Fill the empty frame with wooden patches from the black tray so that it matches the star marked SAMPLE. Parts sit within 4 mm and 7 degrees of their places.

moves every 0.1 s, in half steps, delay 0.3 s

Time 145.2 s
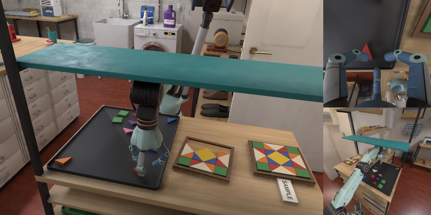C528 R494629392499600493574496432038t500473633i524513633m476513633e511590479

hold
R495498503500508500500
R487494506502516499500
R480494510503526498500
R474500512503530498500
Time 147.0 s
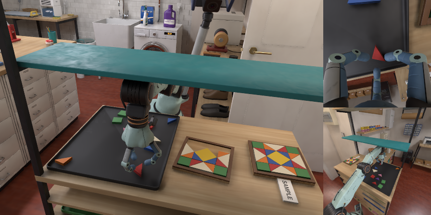C528 R488630396499600497550498414036t500474633i523513633m477513633e507591479

R500512500t500502500i496497500m504497500
R500506500t500503500i496497500m504497500
R500504500t500503500i495497500m505497500
Rt500504500i495498500m505498500
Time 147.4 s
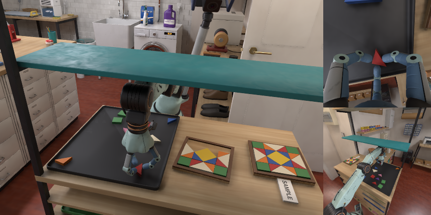C528 R488634396500600499551500414024t500480633i517510633m483510633e508590479

Rt500504500i500501500m500500499
R500500500t500501499i497499498m503499498
R502494499t500502497i494497496m506497495
R502484499497502499500t500504496i491495494m509495494
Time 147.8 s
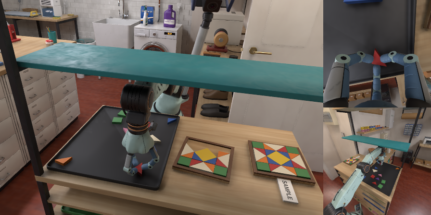C528 R488634396500600499551499414019t500483633i515508634m485508634e508590479

R500476500496502501500
R502472503496504501500
R509480506500514500500
R517488511504526499500
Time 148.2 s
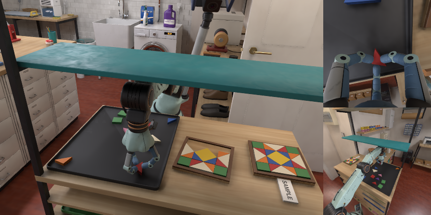C528 R488631396500600498550498414019t500482632i515508633m485508633e508589480

R525496517504542499500m509497495
R534498523503556498500
R545498528502572499500
R550500532502582499500
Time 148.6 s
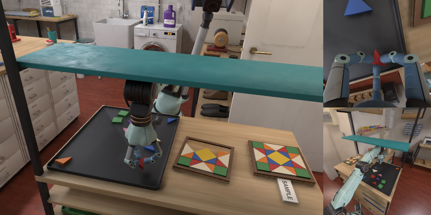C528 R491628398499600499533499405019t500482632i515508633m485507633e511584482

R552500535500586500500
R552502535500588500500
R552504535502588499500
R554504534502588499500
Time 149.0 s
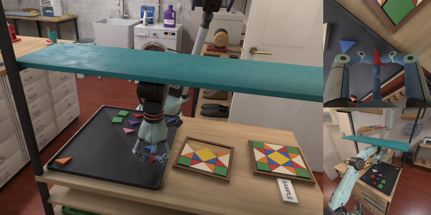C528 R501628405500600500475500403019t500482632i515508633m485508633e520570490

R551502534501586502500
R554500534501588502500
R554498534502588499500
R551494534502586499500
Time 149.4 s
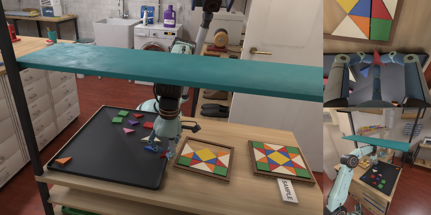C528 R513629412499600500421500438019t500482632i515508633m485508633e527562498

R551492534500586500500
R551492534500586500500
R546494530500576500500
R538500525502564499500
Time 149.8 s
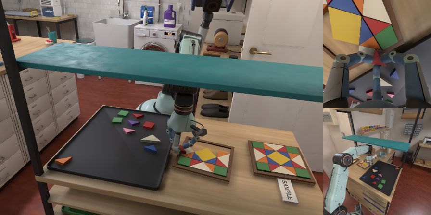C528 R525628420499600500400499500019t500482632i515508633m485508633e533556506

R529506519502548499500
R522508515500536500500
R513506508500522500500
R506504506502512499500
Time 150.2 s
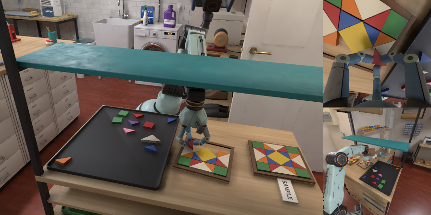C528 R533628425500600500412500547019t500482632i515508633m485508633e536552511

R503502501502506499500
R502500499500502500500
hold
hold
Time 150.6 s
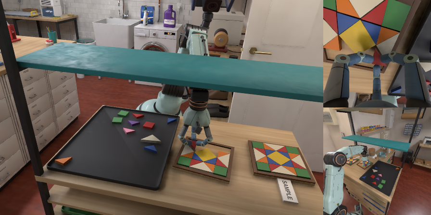C528 R535629426500600501418500557019t500482632i515508633m485508633e537552512

hold
R501500502499500503500i491495494m510498495
R503500501500500507500
R503500501498500508500
hold
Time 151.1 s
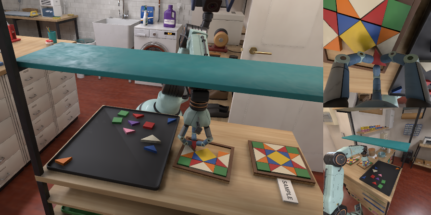C528 R535629426499600500418499557019t500482632i515508633m485508633e537552512

R500502500
R500508500
R500510500
R500510500
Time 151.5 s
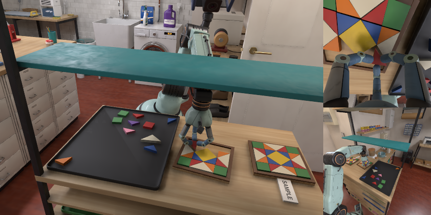C528 R535629426496600500418497557019t500482632i515508633m485508633e538552512

R499508498
R497508495
R496504493
hold
